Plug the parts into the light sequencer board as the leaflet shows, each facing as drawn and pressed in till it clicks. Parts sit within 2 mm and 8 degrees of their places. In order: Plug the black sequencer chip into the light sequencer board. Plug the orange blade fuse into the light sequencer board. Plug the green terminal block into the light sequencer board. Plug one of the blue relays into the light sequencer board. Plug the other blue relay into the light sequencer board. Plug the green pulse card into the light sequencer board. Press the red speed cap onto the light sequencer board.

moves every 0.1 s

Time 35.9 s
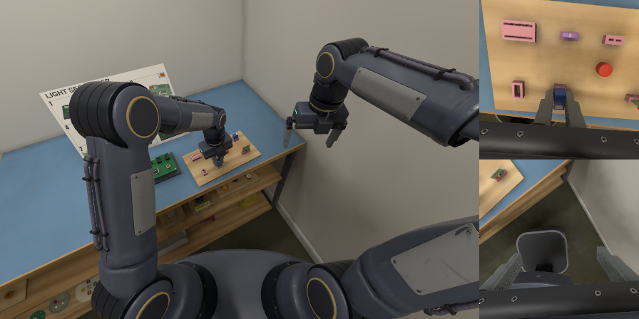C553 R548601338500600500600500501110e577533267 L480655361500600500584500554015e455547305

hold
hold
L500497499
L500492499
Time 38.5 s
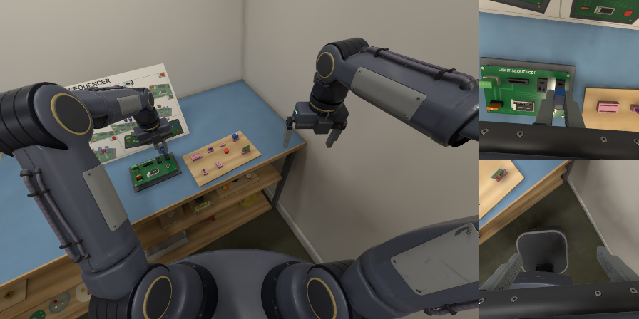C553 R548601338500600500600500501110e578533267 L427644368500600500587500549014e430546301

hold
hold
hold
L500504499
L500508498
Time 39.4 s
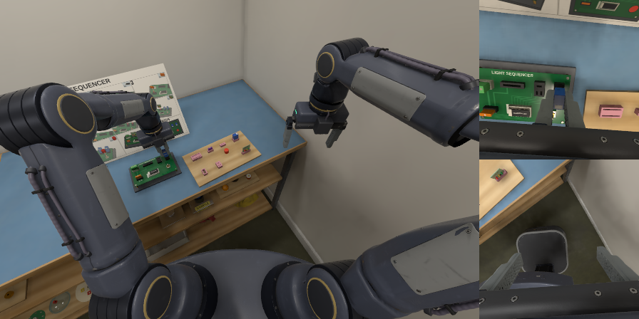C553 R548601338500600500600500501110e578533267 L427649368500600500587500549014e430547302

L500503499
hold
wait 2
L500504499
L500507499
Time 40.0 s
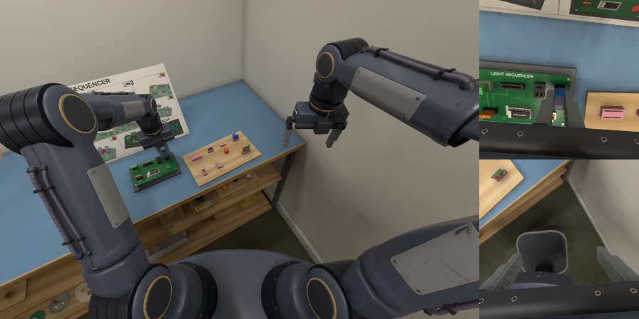C553 R548601338500600500600500501110e577533267 L427650368500600500587500548014e430547303

L500510500
L500511500
L500510499
hold
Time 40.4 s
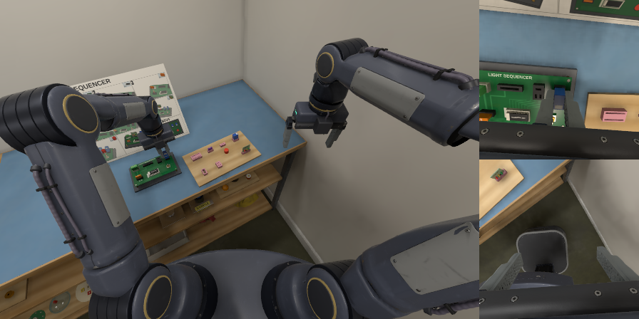C553 R548601339500600500600500501110e577533267 L427651369500600500587500548014e430548304

L500503499
L500499499
hold
hold
hold
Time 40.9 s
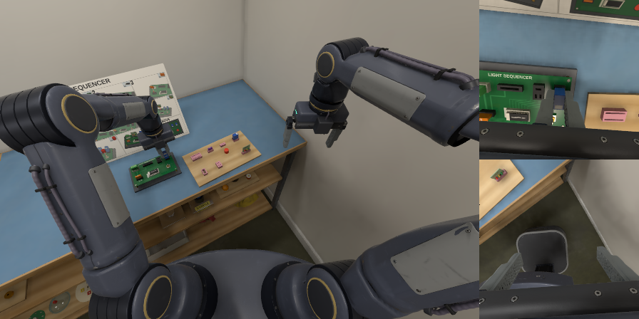C553 R548601338500600500600500501110e578533267 L427651368500600500587500548014e430548303

hold
L500498499500500500523
hold
hold
hold
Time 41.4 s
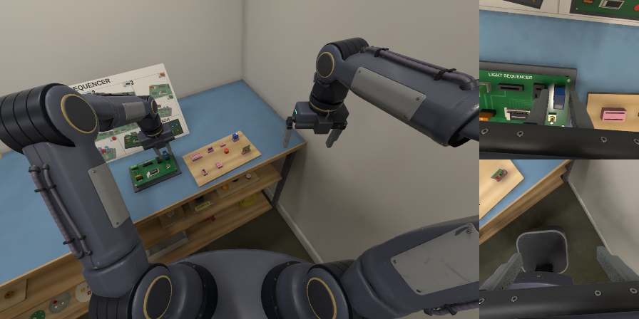C553 R548601338500600500600500501110e578533267 L427651368500600500587500548036e430548303

hold
hold
L501495499
L501485499
L505478502
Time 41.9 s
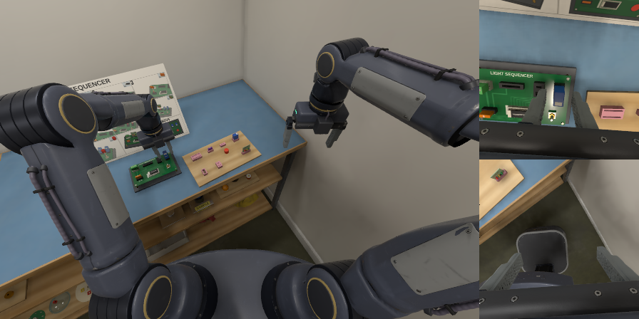C553 R548601338500600500600500501110e578533266 L427648368500600500587500548037e431547302

L512478505
L524483510500499500500
L537490514
L545496518500499500500
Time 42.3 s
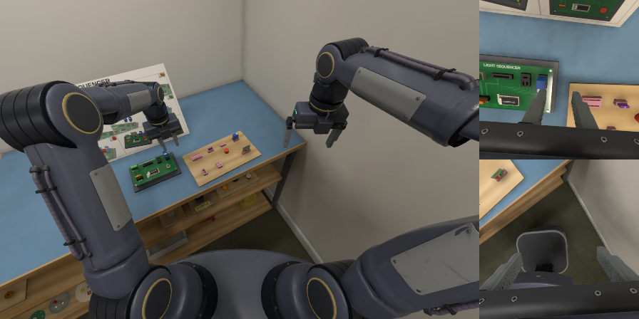C553 R548601338500600500600500501110e578533267 L437641372500600500587500549037e435546303

L548499519500498500500
L548500519
L547501518500499500500
L548502518501499500500
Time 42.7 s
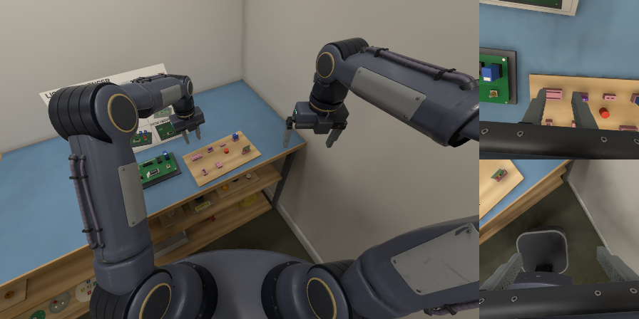C553 R548601338500600500600500501110e577533267 L457641381500600499586500551037e446551310

L546502518501498500500
L546502519
L546502519500499500500
L547502518
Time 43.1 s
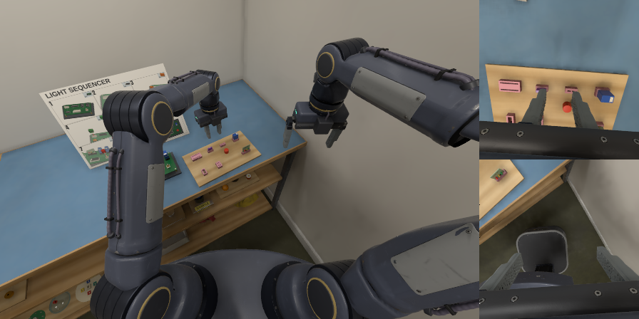C553 R548601338500600500600500501110e577533266 L477642389500600500585500553037e457559317

L546504518500499500500
L539506516
L530509512501499499500
L518508506
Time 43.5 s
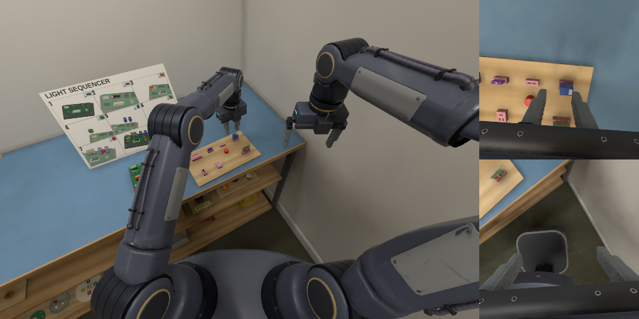C553 R547601338500600500600500501110e577533266 L494645396500600500584501554037e468571323

L507505502
hold
hold
L499499499
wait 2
L498499499
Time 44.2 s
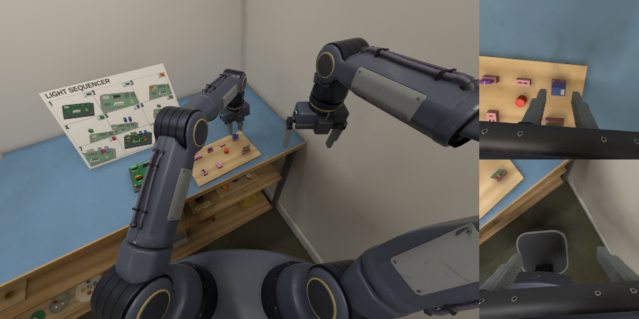C553 R547601338500600500600500501110e577533266 L496647397500600500584500554037e469573324

hold
hold
hold
L500511499
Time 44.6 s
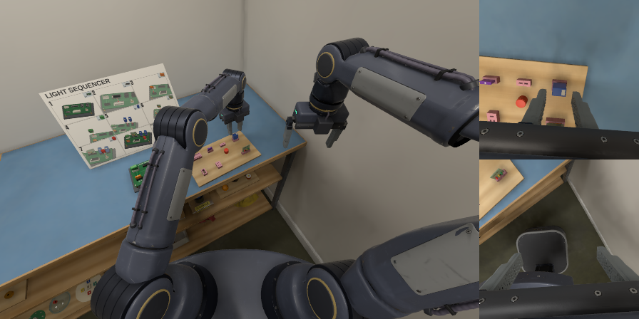C553 R547601338500600500600500501110e577533266 L496647397500600500584500554037e469573324

L500522499500501500500
L499521499
L499512499
hold
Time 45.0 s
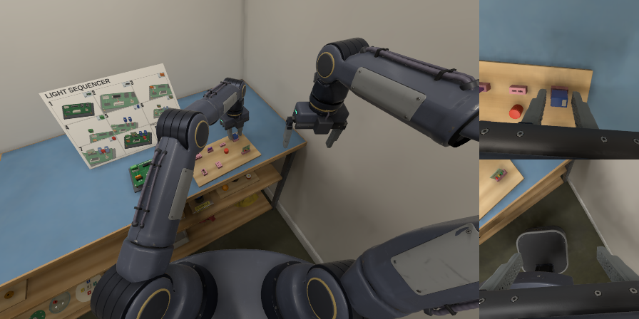C553 R547601338500600500600500501110e577533266 L495655397500600500584500554037e470575325

L500501499
L500499499
hold
L500499499500500500463
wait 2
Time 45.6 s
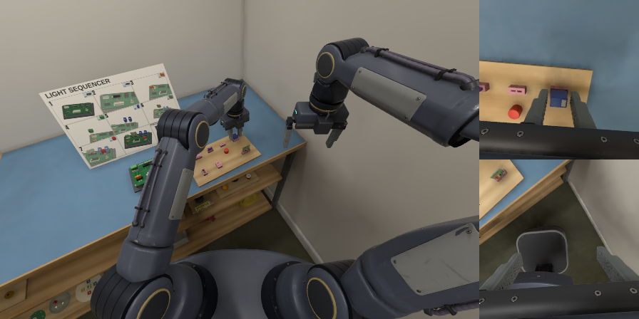C553 R547601338500600500600500501110e577533266 L496655397500600500584500554026e470575325

hold
hold
hold
L499498499
L499494499
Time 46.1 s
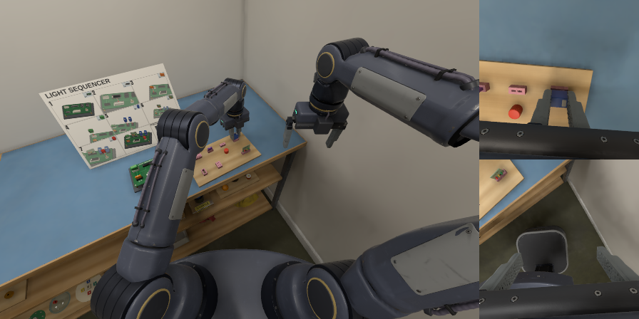C553 R547601338500600500600500501110e577533266 L496654397500600500584500554022e470575325

L499489499
L500485499
L498483498500501500500
L491480495500505500500
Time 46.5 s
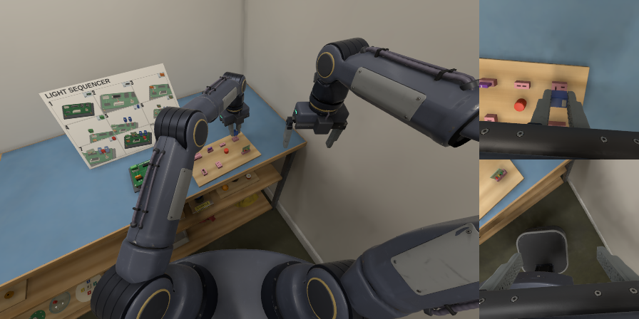C553 R547601338500600500600500501110e577533266 L495648397500600500585500552022e469573324

L480480491500511500500
L466483485500520500500
L453488479500527500500
L449492477500531500500
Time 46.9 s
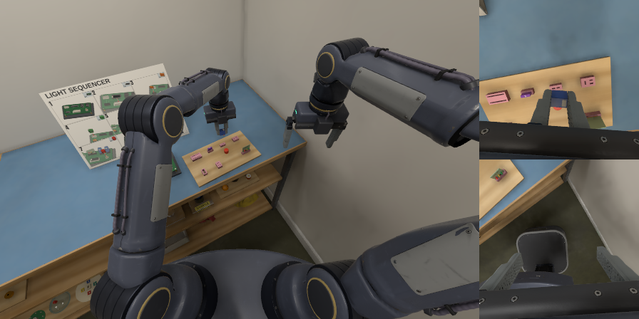C553 R548601338500600500600500501110e577533266 L480642390500600500597500523022e459562319

L447494477499533500500
L447496476499534500500
L449497477500533500500
L449496477500534500500
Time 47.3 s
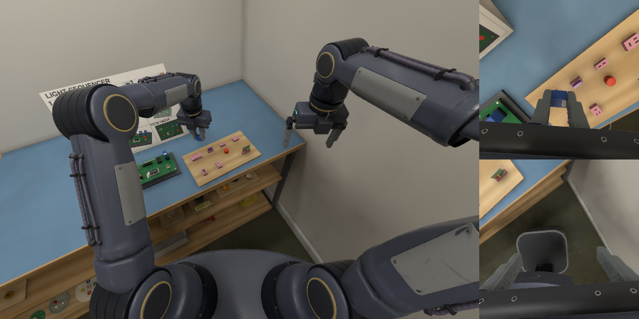C553 R548601338500600499600500501110e577533266 L458641381501600500597500474022e442552311

L449496477500535501500
L448497477500535501500
L448497477500534500500
L447497477500532500500
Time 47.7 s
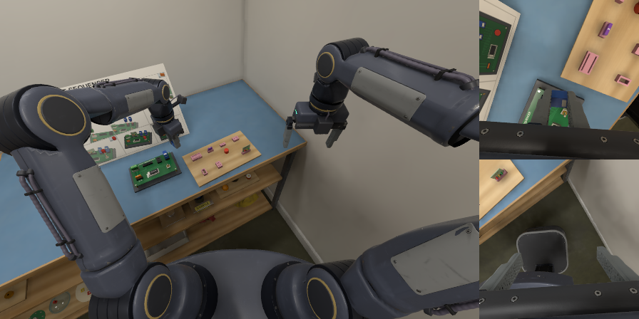C553 R548601338500600500600500501110e578533267 L436640371500600500572500431022e428548302

L450499477500529500500
L460504481500522500500
L472507487500514501500
L485505493499508501500
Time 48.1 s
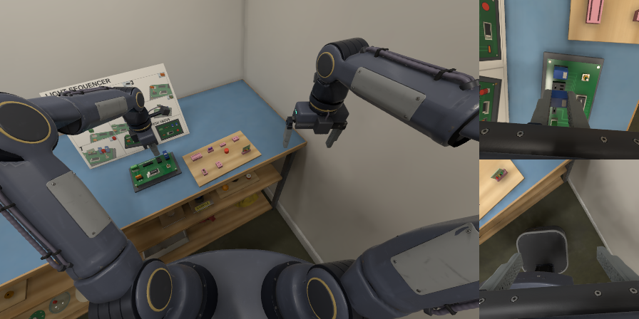C553 R548601338500600500600500501110e578533267 L421642364500600500550500413022e419546295

hold
L501500499500500500500
L501500499
hold
L500500500
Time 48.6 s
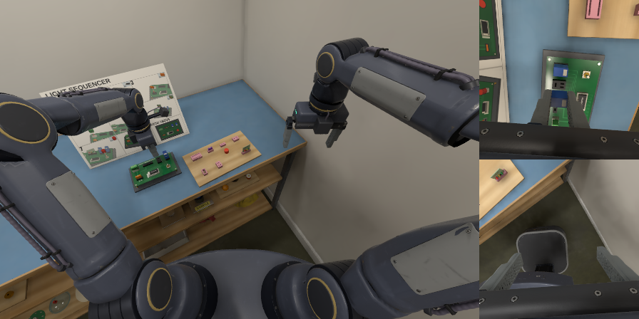C553 R548601338500600500600500501110e578533267 L420642364500600500549500413022e418547295

L500506500
L500513499
L500514499
L500512499501500500500
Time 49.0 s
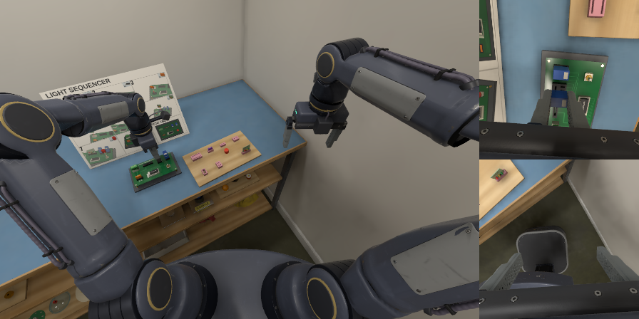C553 R548601338500600500600500501110e578533267 L420646364500600499549500413022e418548297

L500509499
L500507499
hold
hold
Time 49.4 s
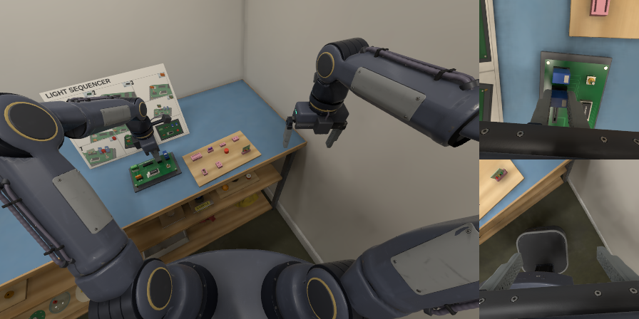C553 R548601338500600500600500501110e577533267 L420649364500600500549500413022e418549298

hold
L500504499500500500500
L500507499
L500509499
L500511499
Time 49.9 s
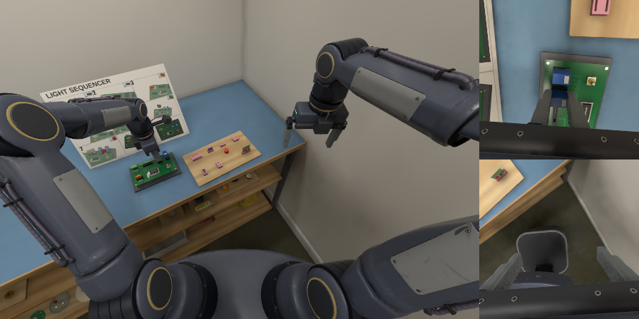C553 R548601339500600500600500501110e577533267 L420650365500600500549500413022e418549299

hold
hold
L499502499
L499498499
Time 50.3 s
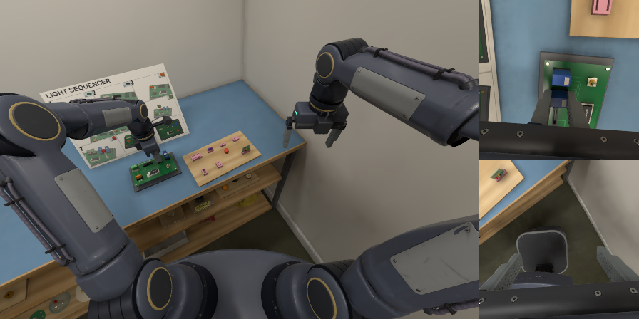C553 R548601339500600499600500501110e577533267 L420651364500600500549500413022e418550299

hold
hold
L500498499500500500510
L500498500500500500509
hold
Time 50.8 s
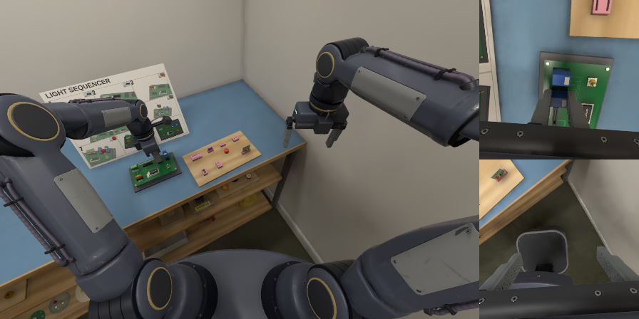C553 R548601338500600500600500501110e578533267 L420651364500600500549500413024e418549298

hold
hold
hold
L500497499
L500489499
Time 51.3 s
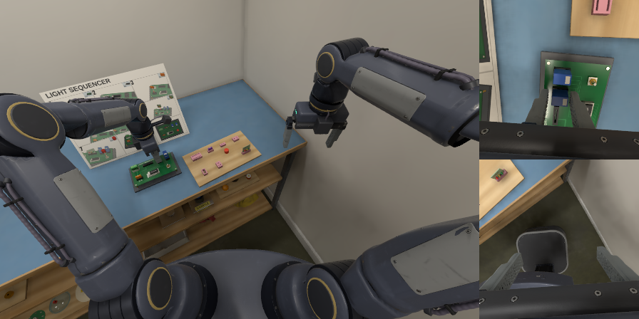C553 R548601338500600500600500501110e578533267 L420650364500600500549500413031e418549298

L502481499
L510478500
L520480502
L534485505
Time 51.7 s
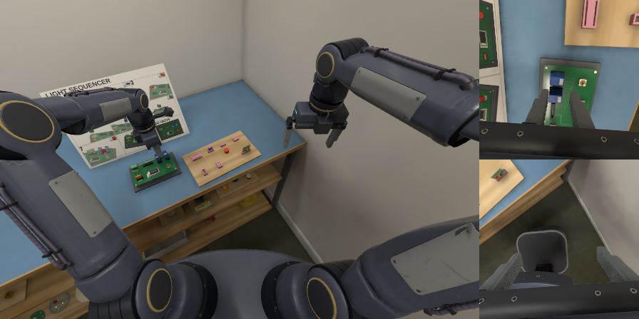C553 R548601338500600500600500501110e578533267 L426642365500600500549500413031e420547296

L545491507500499500500
L551496507
L552498507500499500500
L553500507500499500500
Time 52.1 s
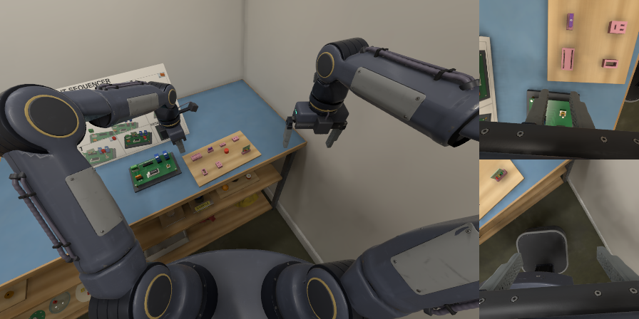C553 R548601338500600500600500501110e578533267 L447640369500600500550500414031e427546300

L552500508500499500500
L551500508500499500500
L552501507500499500500
L552501507
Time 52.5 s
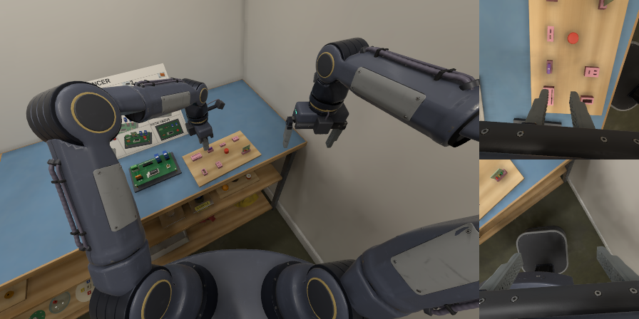C553 R548601338500600500600500501110e577533267 L469641372500600500552500414031e438549307

L552500507500499500500
L552500508
L552501508501499500500
L551502507501499499500
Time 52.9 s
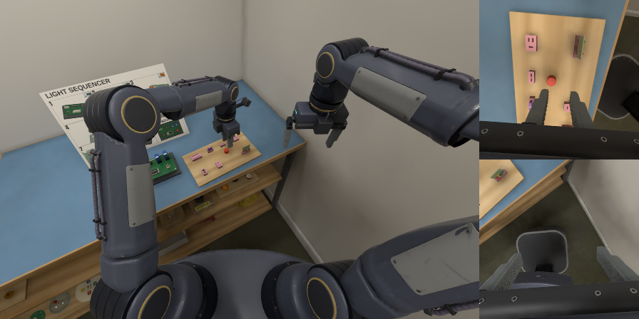C553 R548601338500600500600500501110e577533266 L491641376499600500553500415031e451554313

L548503506500499499500
L539506505500499500500
L529509504
L514506502
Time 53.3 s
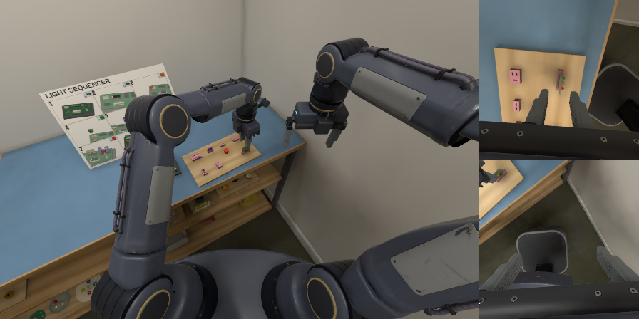C553 R547601338500600500600500501110e577533266 L506644378499600500554500416031e463560318

L503502500
hold
hold
L500510500
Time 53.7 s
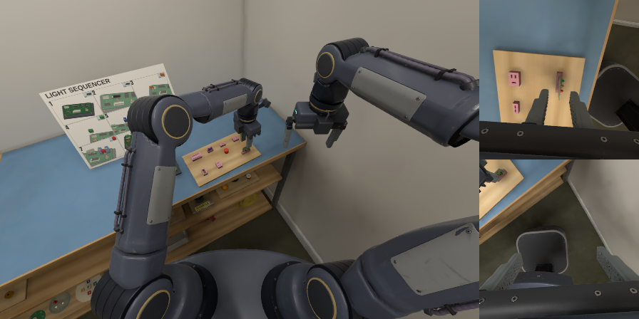C553 R547601338500600500600500501110e577533266 L507645379500600500554500416031e463561318

L501520500
L500520500
L499511499
L499504499
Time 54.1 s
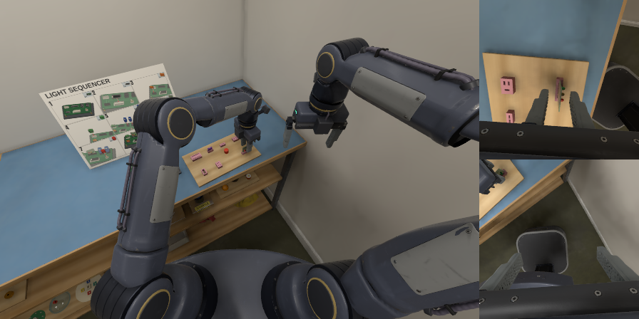C553 R547601338500600500600500501110e577533266 L507652379500600500554500416031e464564320

L499501499
hold
hold
L500499499500500500469
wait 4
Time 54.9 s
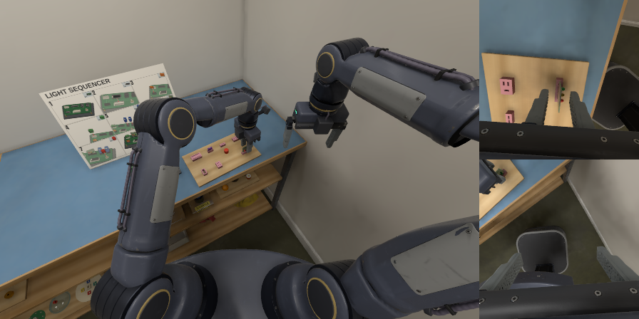C553 R547601338500600500600500501110e577533266 L507652379500600500554500416031e464564320

hold
hold
hold
L499499499
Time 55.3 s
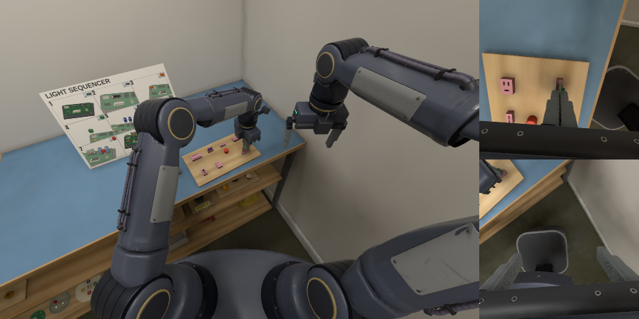C553 R547601338500600500600500501110e577533266 L507652379500600500554500416001e464564320

L499495499
L499489499
L500485499
L500484499
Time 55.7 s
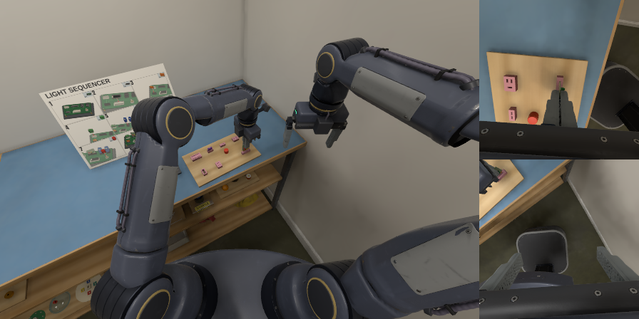C553 R547601338500600500600500501110e577533266 L507648379500600500554500416000e464563319

L500490499
hold
hold
hold
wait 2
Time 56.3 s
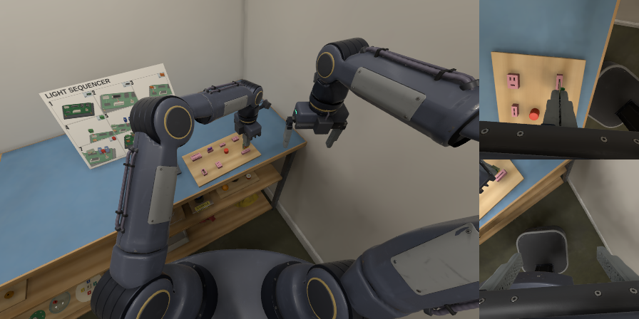C553 R547601338500600500600500501110e577533266 L507646379500600500554500416000e464562319

L490491497
L479483495
L465482493500501499500
L455489490
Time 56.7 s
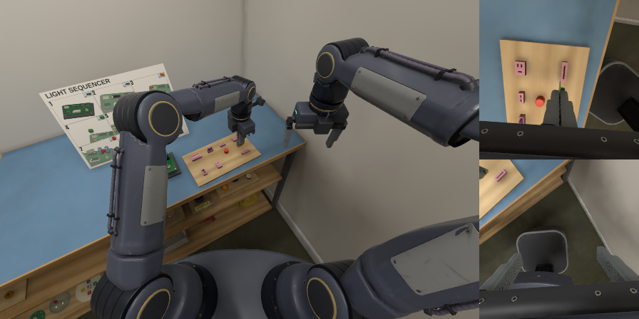C553 R547601338500600500600500501110e577533266 L499641377500600500553500415000e457557316

L449493490
L448495489
L448496489500501501500
L448497489
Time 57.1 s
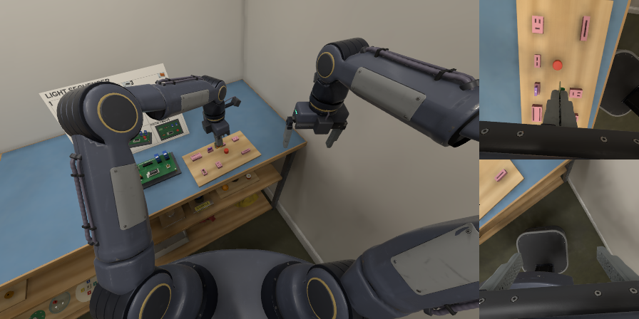C553 R548601338500600499600500501110e577533267 L477639373500600500552500415000e444550309

L449497489500501500500
L449497489500501500500
L449497489500501500500
L449498489
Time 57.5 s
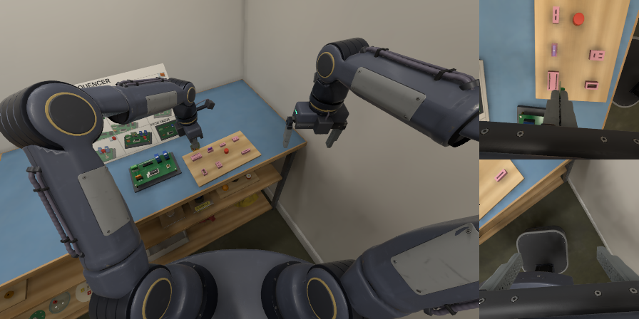C553 R548601338500600500600500501110e577533267 L456638369500600500551500414000e432546301

L449498489500501500500
L448497489
L448497489500501500500
L449498489
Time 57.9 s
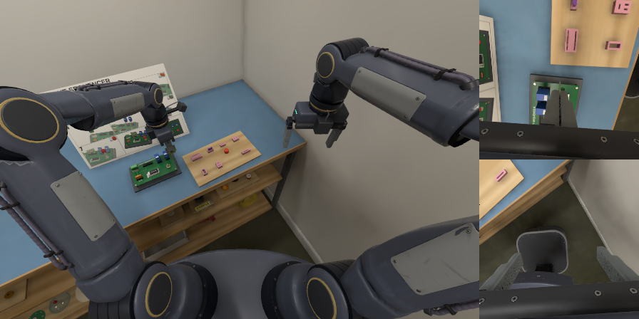C553 R548601338500600500600500501110e578533267 L434637364501600500550500413000e423544294

L450499489500501501500
L451500490
L461504492
L472507493
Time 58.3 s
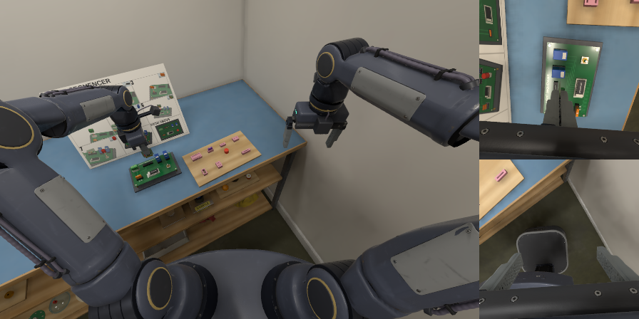C553 R548601338500600500600500501110e578533267 L414638360500600500549500413000e417544290

L485505496
hold
hold
hold
hold
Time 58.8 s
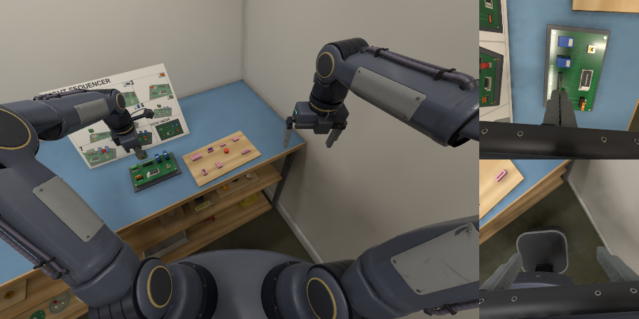C553 R548601338500600500600500501110e578533267 L410640360500600500549500413000e416545290

hold
L501500499
hold
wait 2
L501507499
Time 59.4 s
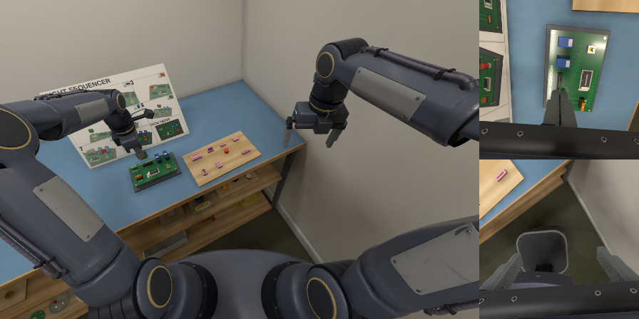C553 R548601338500600500600500501110e578533267 L410640360500600500549500413000e416545290

L501514499
L501516499
L500512500
L500509499
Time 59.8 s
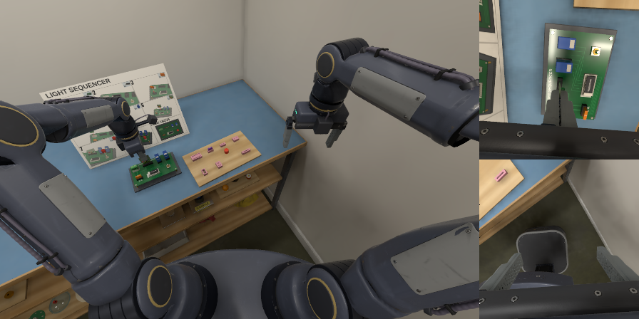C553 R548601338500600500600500501110e578533267 L410646360500600500549500413000e415547292

L500506499
L500503499
hold
hold
L500504499
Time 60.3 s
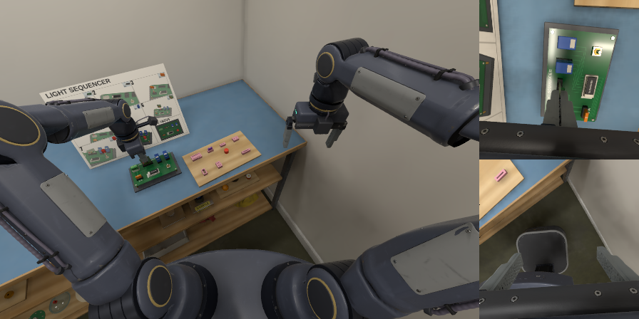C553 R548601338500600500600500501110e578533267 L410647360500600500549500413000e415547293

L500506499
L500508499
L500509499
hold
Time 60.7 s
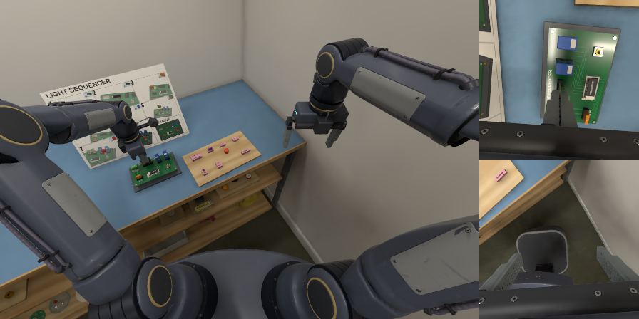C553 R548601339500600500600500501110e577533267 L410649360500600500549501413000e415548294

hold
L500502499
L500499499
hold
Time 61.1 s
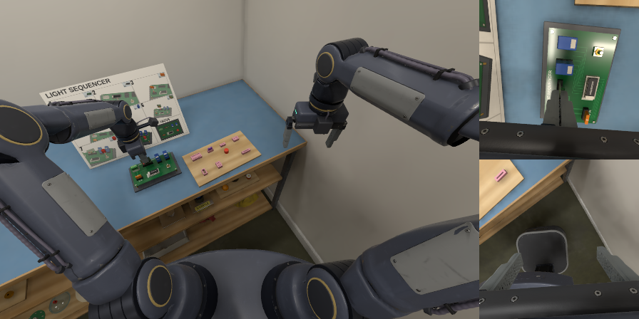C553 R548601338500600499600500501110e578533267 L410649360500600500549500413000e415548294

hold
L500499499500501500533
hold
L500499499500500500500
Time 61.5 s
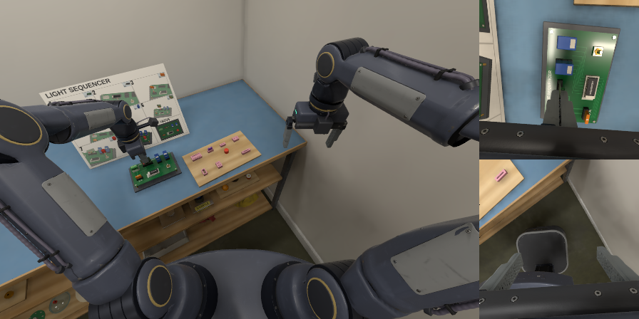C553 R548601338500600500600500501110e578533267 L410649360500600500548500412000e415548294

hold
hold
hold
hold
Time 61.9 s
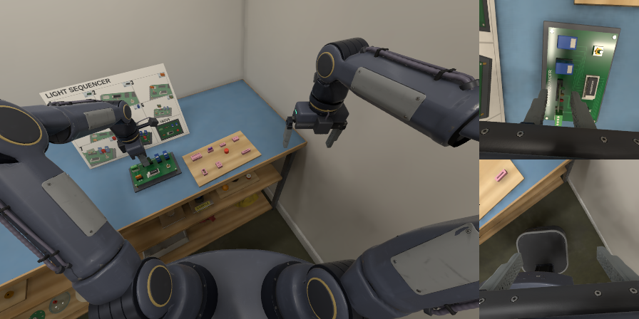C553 R548601338500600500600500501110e578533267 L410649360500600500549500413034e415548294

hold
L501497499
L501490499
L502482500
L510480502
